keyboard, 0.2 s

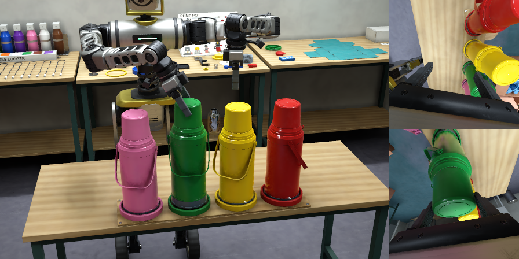R -28 594 1493, 49 87 -5, 6 2 100, 88. L 138 564 1664, 0 100 0, -8 0 -100, 97. Base. Camera 973, -1 41 91, 100 1 0

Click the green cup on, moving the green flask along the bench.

R> f15 x10
